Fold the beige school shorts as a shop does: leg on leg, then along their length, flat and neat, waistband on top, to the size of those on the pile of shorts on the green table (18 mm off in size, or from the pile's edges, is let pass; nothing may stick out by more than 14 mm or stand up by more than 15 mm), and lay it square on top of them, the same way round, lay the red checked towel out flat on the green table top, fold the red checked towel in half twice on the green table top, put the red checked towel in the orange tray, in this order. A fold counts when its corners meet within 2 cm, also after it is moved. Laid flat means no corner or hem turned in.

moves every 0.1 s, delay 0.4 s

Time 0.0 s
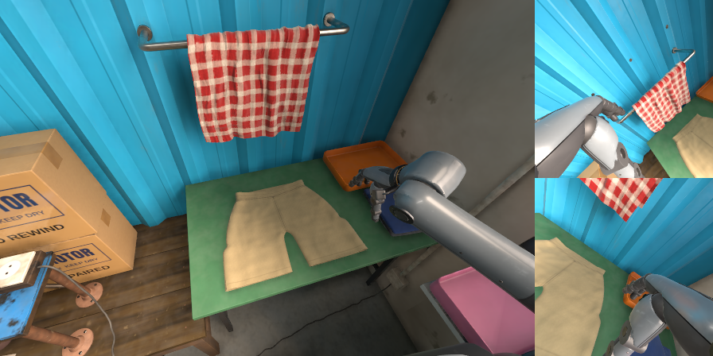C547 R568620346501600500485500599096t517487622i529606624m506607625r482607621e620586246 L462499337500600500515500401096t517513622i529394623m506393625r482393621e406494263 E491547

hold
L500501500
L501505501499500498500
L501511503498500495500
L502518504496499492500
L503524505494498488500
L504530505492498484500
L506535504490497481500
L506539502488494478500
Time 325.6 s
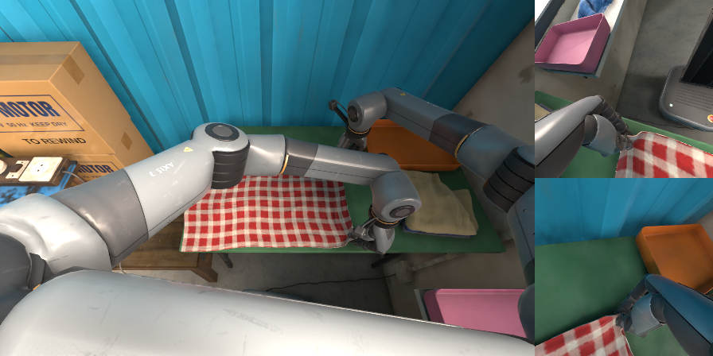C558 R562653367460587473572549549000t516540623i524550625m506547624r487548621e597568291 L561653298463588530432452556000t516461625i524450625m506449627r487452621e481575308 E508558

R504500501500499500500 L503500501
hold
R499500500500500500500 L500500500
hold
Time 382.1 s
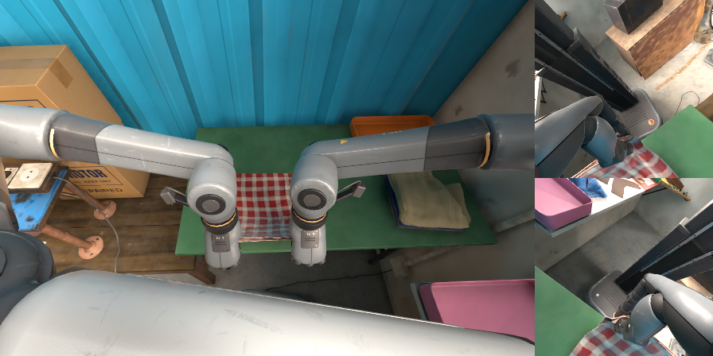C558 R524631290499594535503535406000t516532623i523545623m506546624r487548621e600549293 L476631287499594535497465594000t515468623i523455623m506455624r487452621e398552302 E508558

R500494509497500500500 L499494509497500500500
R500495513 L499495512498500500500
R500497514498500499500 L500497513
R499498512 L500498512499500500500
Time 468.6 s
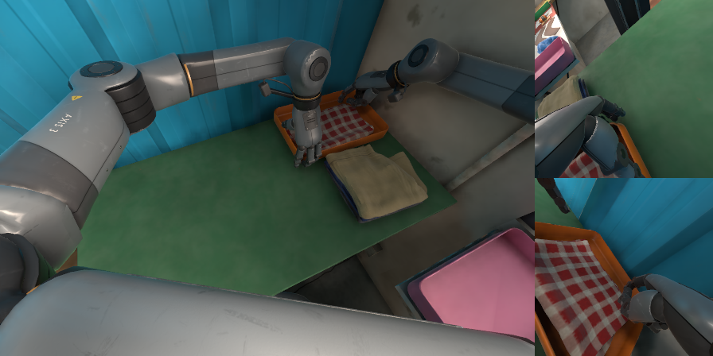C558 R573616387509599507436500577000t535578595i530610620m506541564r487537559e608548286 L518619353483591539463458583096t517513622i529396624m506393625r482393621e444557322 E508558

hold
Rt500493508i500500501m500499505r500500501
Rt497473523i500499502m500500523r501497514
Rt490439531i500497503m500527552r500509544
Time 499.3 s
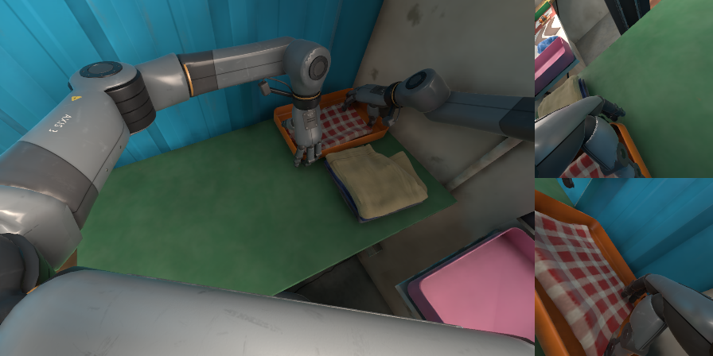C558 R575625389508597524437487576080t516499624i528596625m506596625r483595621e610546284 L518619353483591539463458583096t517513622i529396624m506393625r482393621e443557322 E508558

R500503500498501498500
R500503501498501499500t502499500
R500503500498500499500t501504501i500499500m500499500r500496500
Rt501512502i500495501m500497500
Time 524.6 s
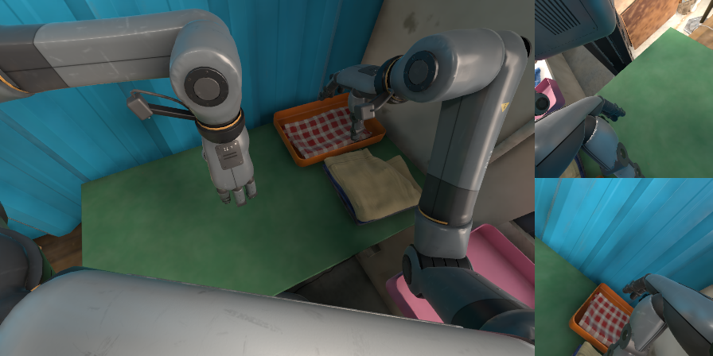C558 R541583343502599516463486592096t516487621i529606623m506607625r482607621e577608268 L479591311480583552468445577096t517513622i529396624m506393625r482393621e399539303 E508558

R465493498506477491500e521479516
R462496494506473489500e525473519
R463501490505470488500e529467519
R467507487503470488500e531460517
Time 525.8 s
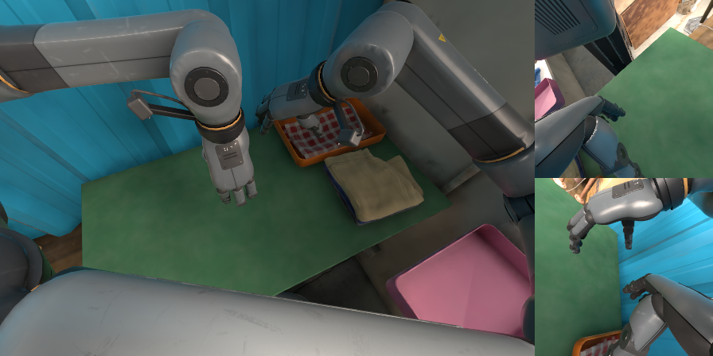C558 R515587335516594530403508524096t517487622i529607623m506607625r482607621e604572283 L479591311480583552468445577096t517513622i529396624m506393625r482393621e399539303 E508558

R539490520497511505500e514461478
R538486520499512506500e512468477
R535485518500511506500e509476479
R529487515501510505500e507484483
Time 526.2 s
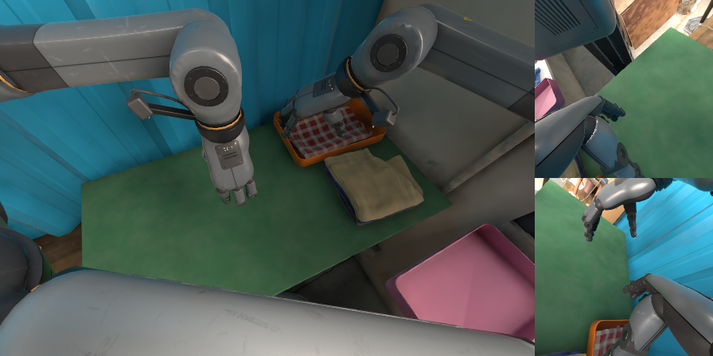C558 R529589339516597519403511523096t516487622i529607623m506607625r482607621e614549278 L479591311480583552468445577096t517513622i529396624m506393625r482393621e399539303 E508558

R521491510501508504500e505491487
R512495506e502493493
R504498503500501501500
hold
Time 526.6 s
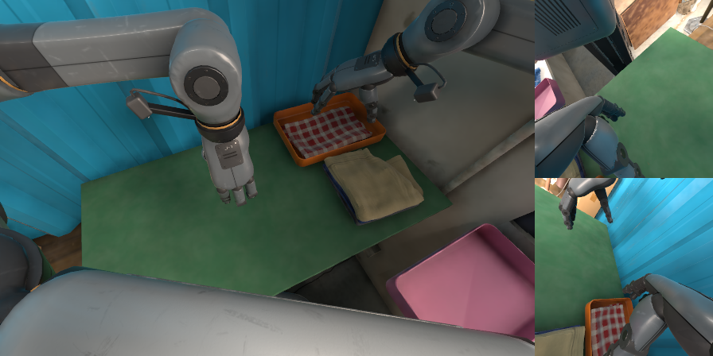C558 R544583347510598515408503539096t516487621i529607623m506607625r482607621e620534269 L479591311480583552468445577096t517513622i529396624m506393625r482393621e399539303 E508558

hold
hold
hold
hold
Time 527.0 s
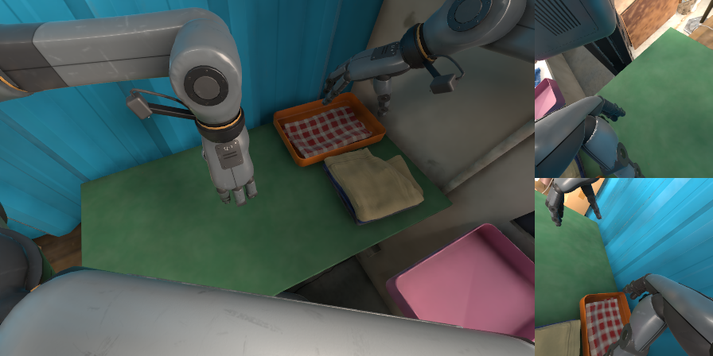C558 R549581350507599515410500544096t516487621i529607623m506607625r482607621e621531265 L479591311480583552468445577096t517513622i529396624m506393625r482393621e399539303 E508558

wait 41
L504500496500503500500
L509500493501507500500
L511501492502509500500
L512501492502510500500
L512501491501510500500
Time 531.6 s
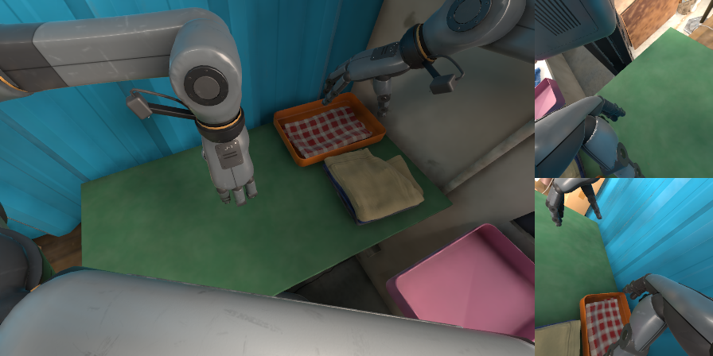C558 R549581350507599515410500544096t516487621i529607623m506607625r482607621e621531265 L479591311480583552469445577096t517513622i529396624m506393625r482393621e399539303 E508558

L513501490501510499500
L514502490502512499500
L515502490502513499500
L516502489502513499500
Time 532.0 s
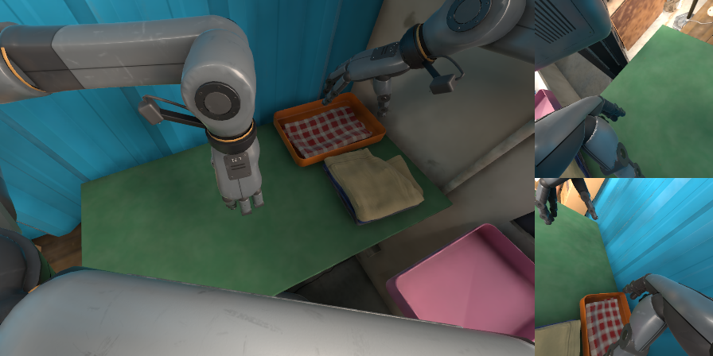C558 R549581350507599515410500544096t516487621i529607623m506607625r482607621e621531265 L484591308488582556480443579096t517513622i529396624m506393625r482393621e403540307 E508558

L517503489502513500500
L518503489503514500500
L518503489503514499500
L518503488502515499500
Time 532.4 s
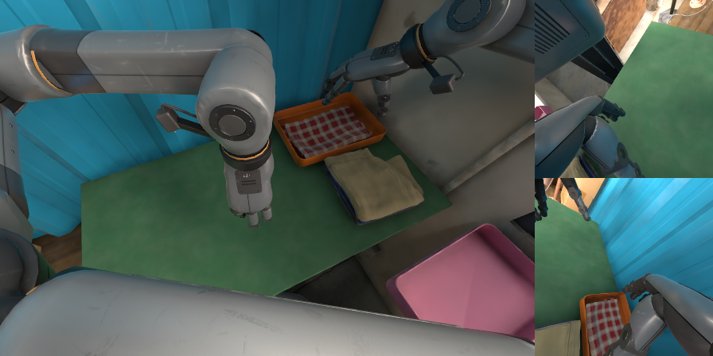C558 R549581350507599515410500544096t516487621i529607623m506607625r482607621e621531265 L491592304499581559494441580096t517513622i529396624m506393625r482393621e410541311 E508558

L519503488502516499500
L520504488502516499500
L520504489503516499500
L520504489503516499500
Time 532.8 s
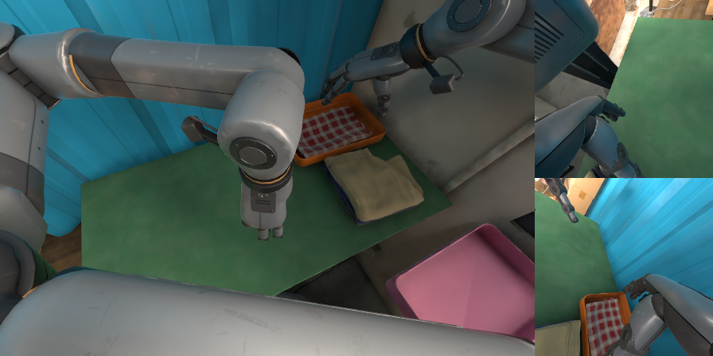C558 R549581350507599515410500544096t516487621i529607623m506607625r482607621e621531265 L500593299512578561510438577096t517513622i529396624m506393625r482393621e419542317 E508558

L520504488503516499500
L521504488503517500500
L521505489503517500500
L521505489502517499500
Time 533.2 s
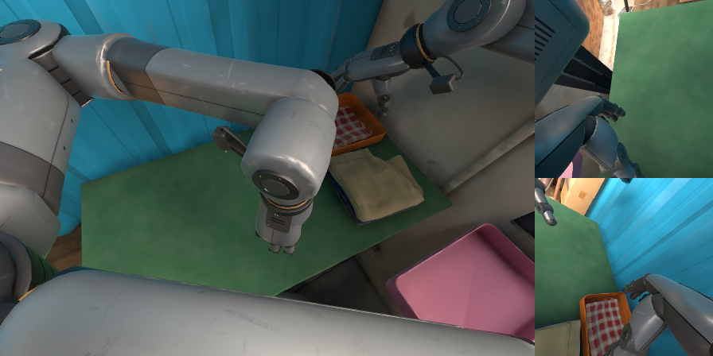C558 R549581350507599515410500544096t516487621i529607623m506607625r482607621e621531265 L509595294528575559528434570096t517513622i529396624m506393625r482393621e429543320 E508558

L522505490502517499500
L522505490502517499500
L522505490502516498500
L522505490501515498500
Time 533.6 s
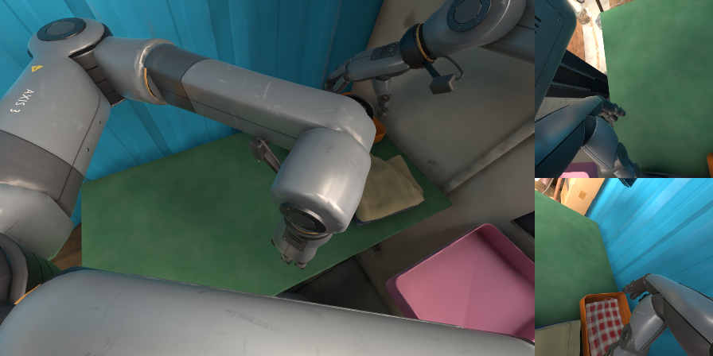C558 R549581350507599515410500544096t516487621i529607623m506607625r482607621e621531265 L519597288543573553545432558096t517513622i529396624m506393625r482393621e441544323 E508558

L523505490501515498500
L523505491501515498500
L523505491500515498500
L524506491500514499500
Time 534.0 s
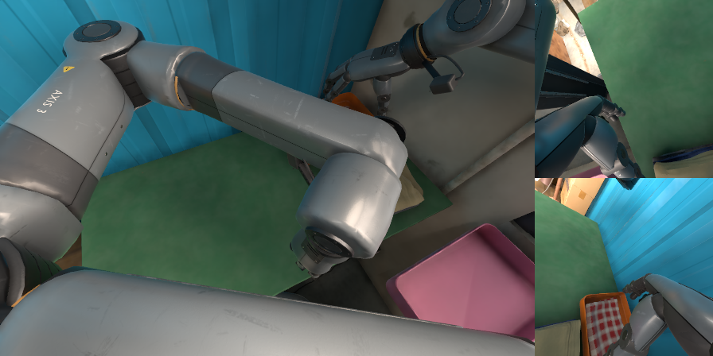C558 R549581350507599515410500544096t516487621i529607623m506607625r482607621e621531265 L529599284557571543556429543096t517513622i529396624m506393625r482393621e450545323 E508558

L524506491500514499500
L523506492500514498500
L521506493501514498500
L521507493501513498500
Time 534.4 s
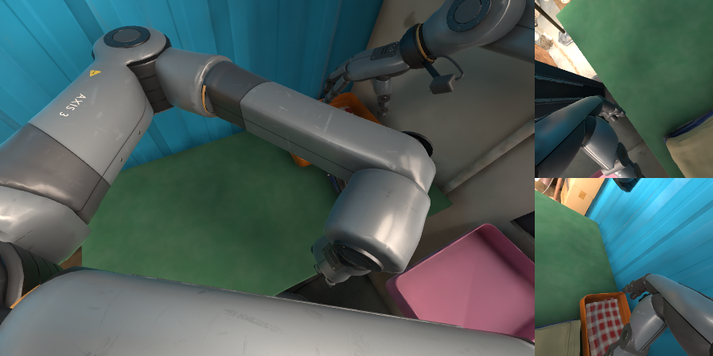C558 R549581350507599515410500544096t516487621i529607623m506607625r482607621e621531265 L540602279566569529563428529096t517513622i529396624m506393625r482393621e458546322 E508558

L520507493500513498500
L519507494500512498500
L517507495500512499500
L516507496500511499500
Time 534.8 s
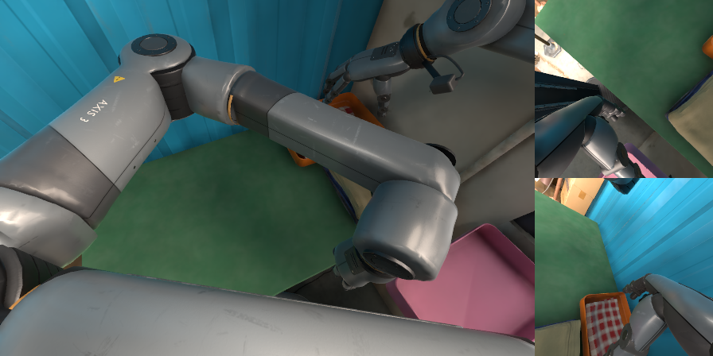C558 R549581350507599515410500544096t516487621i529607623m506607625r482607621e621531265 L551605275572567515566426514096t517513622i529396624m506393625r482393621e466548321 E508558

L514508496501511498500
L513508496501510498500
L511508497500509499500
L510509498500506500500
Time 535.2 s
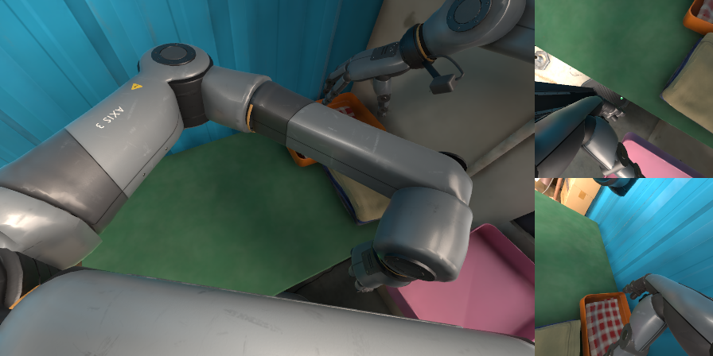C558 R549581350507599515410500544096t516487621i529607623m506607625r482607621e621531265 L559608272575566501566425502096t517513622i529396624m506393625r482393621e471550319 E508558

L508510498500503500500
L507510498
L506510498
L503506499
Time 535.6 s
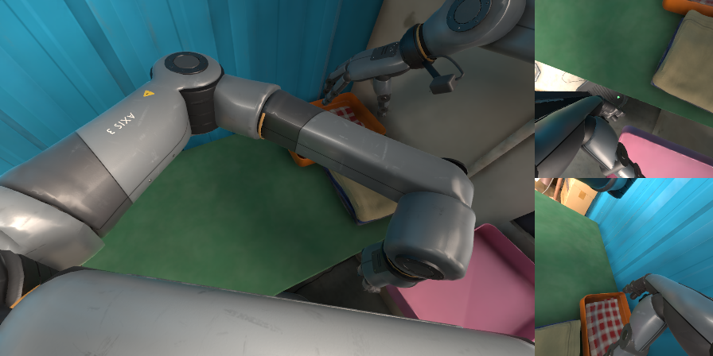C558 R549581350507599515410500544096t516487621i529607623m506607625r482607621e621531265 L565612271576565490564424492096t517513622i529396624m506393625r482393621e474552318 E508558

hold
hold
hold
hold
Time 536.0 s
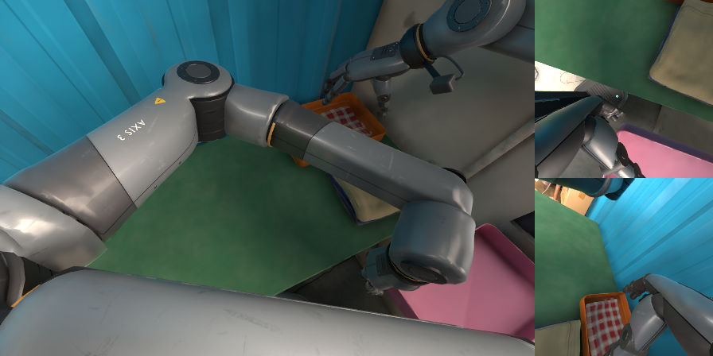C558 R549581350507599515410500544096t516487621i529607623m506607625r482607621e621531265 L568616270575565489564424491096t517513622i529396624m506393625r482393621e477554316 E508558

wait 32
L502501499
L504501499
L505501499
L505500498
L505500498
L506500498
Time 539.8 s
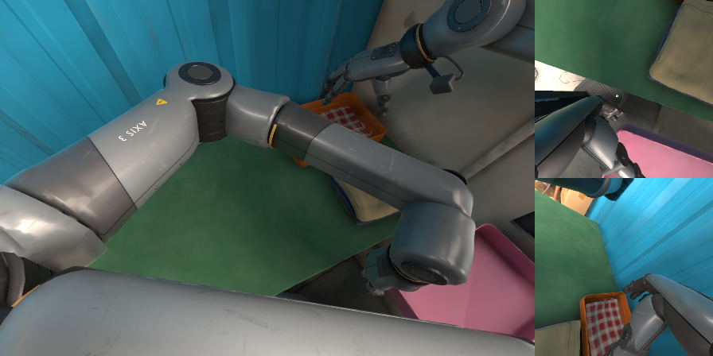C558 R549581350507599515410500544096t516487621i529607623m506607625r482607621e621531265 L568616269576565489564424491096t517513622i529396624m506393625r482393621e478554316 E508558

L507500498
L507500498
L507500498
L508500498
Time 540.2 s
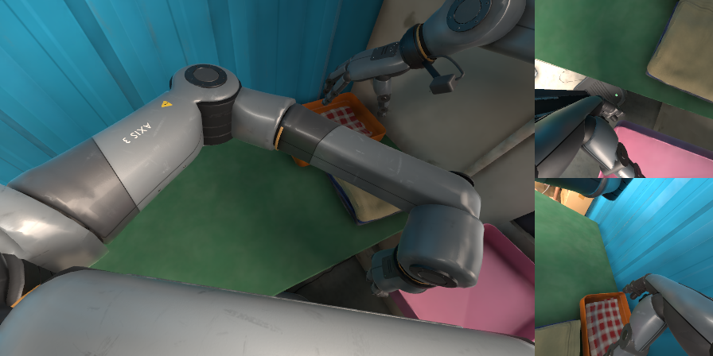C558 R549581350507599515410500544096t516487621i529607623m506607625r482607621e621531265 L571617269575565489564424491096t517513622i529396624m506393625r482393621e480554315 E508558

L508499497
L507499498
L507500498
L507500498
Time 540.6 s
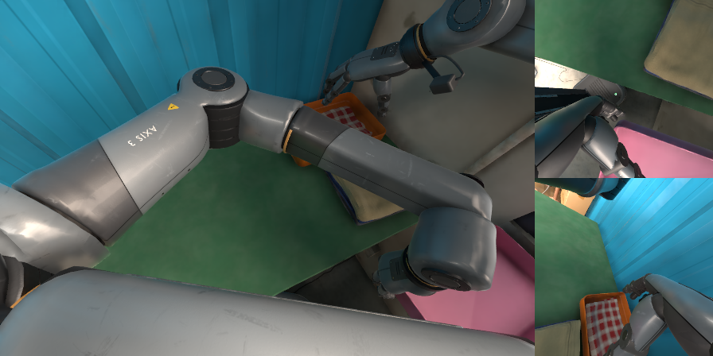C558 R549581350507599515410500544096t516487621i529607623m506607625r482607621e621531265 L574617268575565489564424491096t517513622i529396624m506393624r482393621e482555314 E508558

L507500498
L507500498e506495497
L506500498e507490497
L505500498e505491498
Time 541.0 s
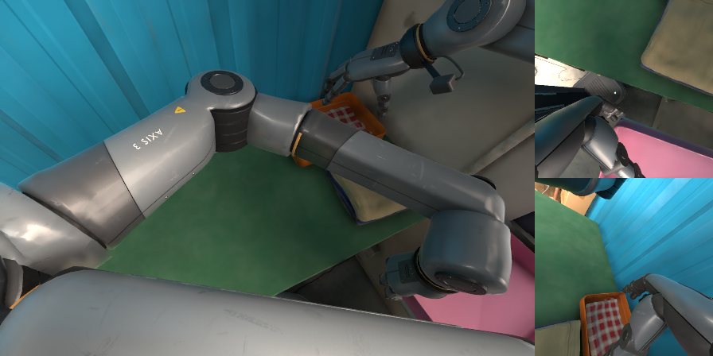C558 R549581350507599515410500544096t516487621i529607623m506607625r482607621e621531265 L577617267575565489564424491096t517513622i529396624m506392624r482393621e485555312 E508558

L505500498e506492497
L504500499e503492499
Lm500502501e501495500
hold
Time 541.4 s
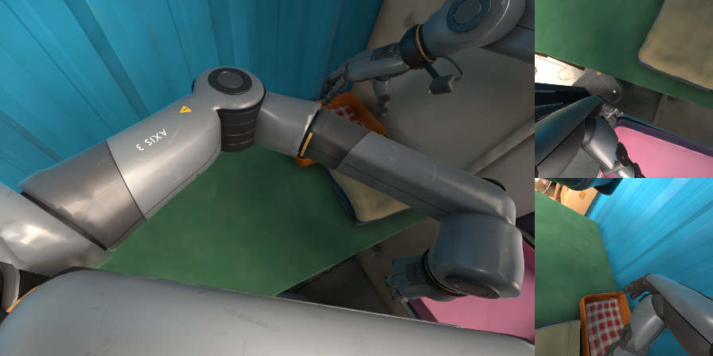C558 R549581350507599515410500544096t516487621i529607623m506607625r482607621e621531265 L580617266575565489564424491096t517513622i529396624m506392624r482393621e488553311 E508558

hold
Lm500502500
Lm500502500
hold
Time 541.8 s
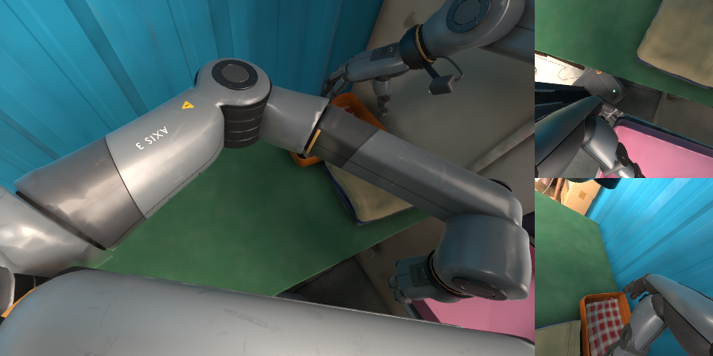C558 R549581350507599515410500544096t516487621i529607623m506607625r482607621e621531265 L581616266575565489564424491096t517513622i529396624m506392625r482393621e490550310 E508558

Li500498499
hold
hold
hold
Lm500499500
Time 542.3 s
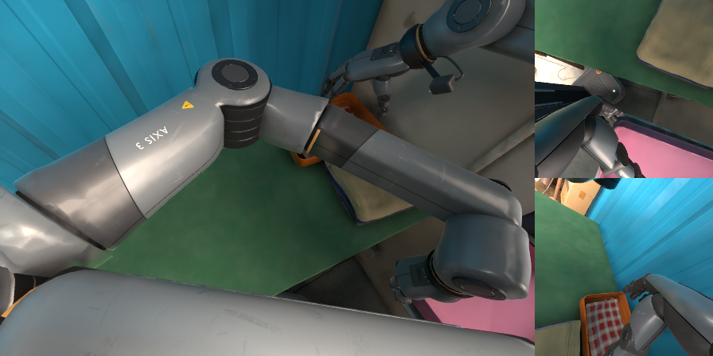C558 R549581350507599515410500544096t516487621i529607623m506607625r482607621e621531265 L581617266576565489564424491096t517513622i529397624m506394625r482393621e490550310 E508558

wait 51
L494500501e498493502
L488499502e492491506
L484497504e488494508
L483497505e486494509
L482497505e485495509
L481496505
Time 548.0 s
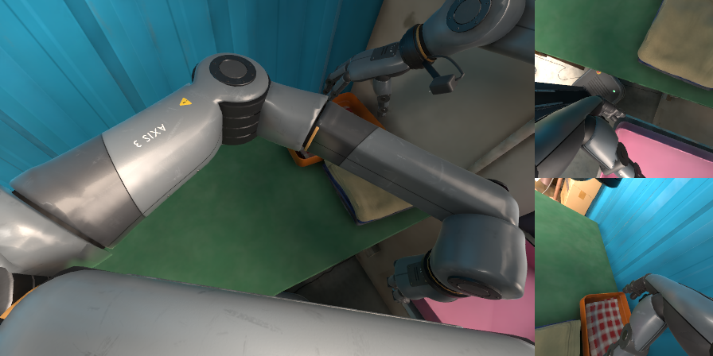C558 R549581350507599515410500544096t516487621i529607623m506607625r482607621e621531265 L579617266576565489564424491096t517513622i529398625m506393625r482393621e489549310 E508558

L479495506500497500500
L478494506500494500500
L478493507500490501500
L478491508500487501500
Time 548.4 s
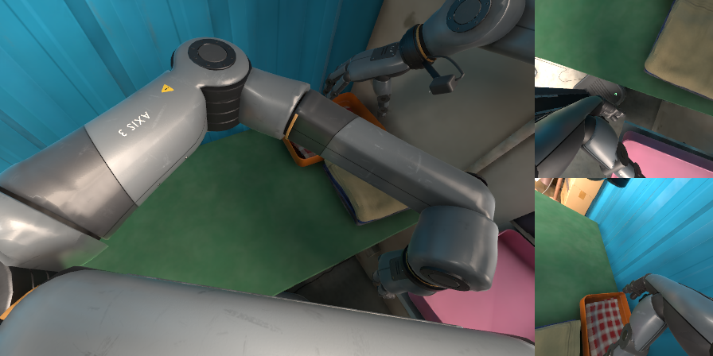C558 R549581350507599515410500544096t516487621i529607623m506607625r482607621e621531265 L572615268576564489564423491096t517513622i529398625m506393625r482393621e483546314 E508558

L477490508500486501500
L476490508499486502500
L476489509499486502500
L476489510500485501500
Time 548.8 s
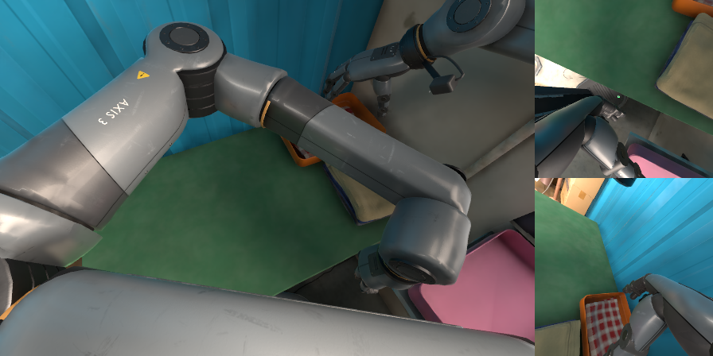C558 R549581350507599515410500544096t516487621i529607623m506607625r482607621e621531265 L562612272576565498565424499096t517513622i529398625m506393625r482393621e476543318 E508558

L476490511500485501500
L476492511500485501500
L476494512500485502500
L476496512500485502500
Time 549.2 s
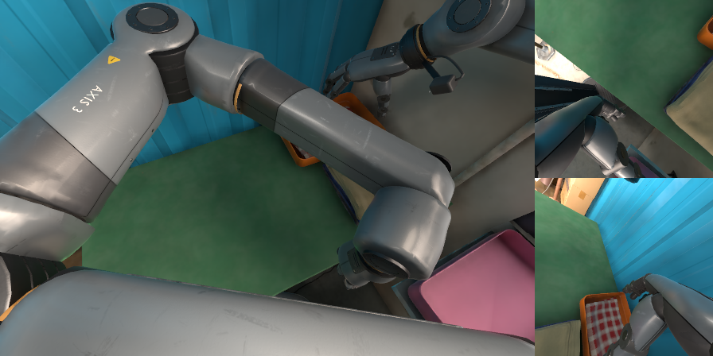C558 R549581350507599515410500544096t516487621i529607623m506607625r482607621e621531265 L551607276574566514565425513096t517513622i529398625m506393625r482393621e468539320 E508558

L476497512499485501500
L476497513499485501500
L475497513499485501500
L476497513500486501500
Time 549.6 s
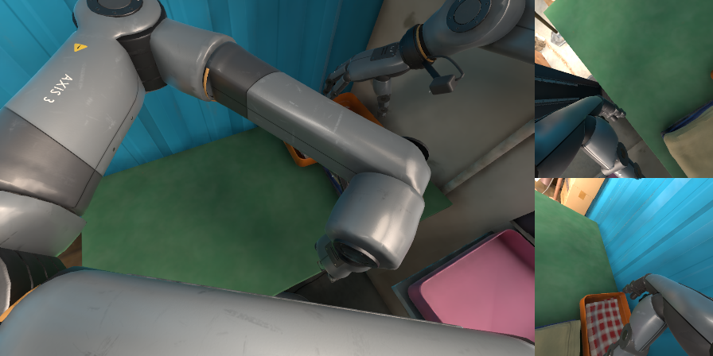C558 R549581350507599515410500544096t516487621i529607623m506607625r482607621e621531265 L540604282567567531561426528096t517513622i529398625m506393625r482393621e460536322 E508558

L477497513500486501500
L478497513499486501500
L479498513499486501500
L479499513500487501500
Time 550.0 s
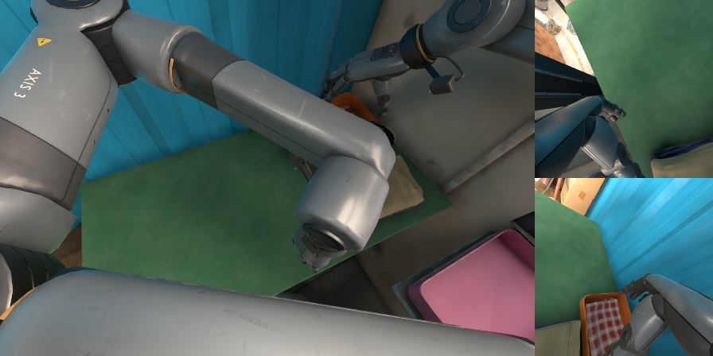C558 R549581350507599515410500544096t516487621i529607623m506607625r482607621e621531265 L529603288558569544554427542096t517513622i529398625m506393625r482393621e450535322 E508558

L479499513500488501500
L480498513499488501500
L482498512499488500500
L484499511500489500500
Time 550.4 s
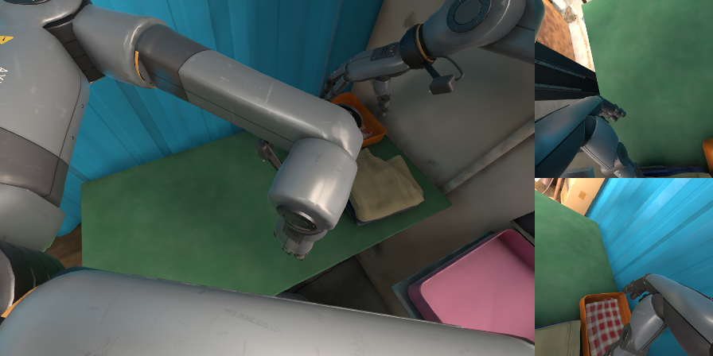C558 R549581350507599515410500544096t516487621i529607623m506607625r482607621e621531265 L519602294547569555544428553096t517513622i529398625m506393625r482393621e440533322 E508558

L485500511500491501500
L486500511500491501500
L487500509500492501500
L489500508500493501500
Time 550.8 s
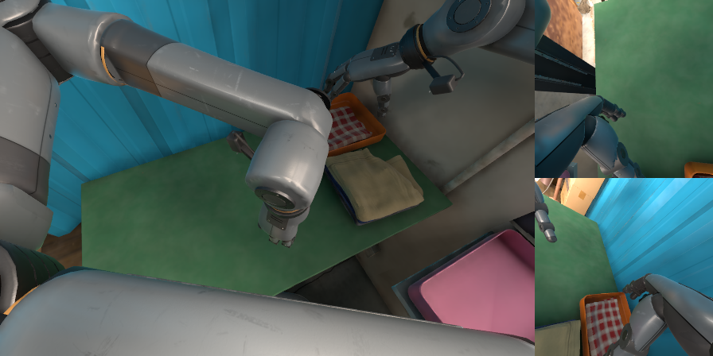C558 R549581350507599515410500544096t516487621i529607623m506607625r482607621e621531265 L510601300536570561534429561096t517513622i529398625m506393625r482393621e430533320 E508558

L494500505
hold
hold
hold
